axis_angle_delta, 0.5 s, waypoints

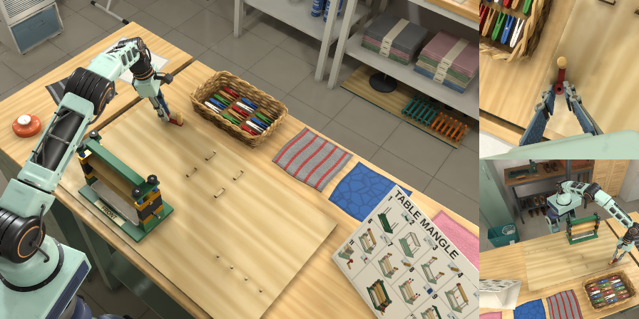R 708 6 44, 8 -25 -97, -95 -32 0, 21. Base. Camera -270 -619 1253, 58 20 -79, 37 -93 3

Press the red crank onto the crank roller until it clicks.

position: -0.7 -0.4 6.2; rotation: 0.10 0.10 0.99 0.3; gripper: 1.0
base: 0.0 0.0 0.0
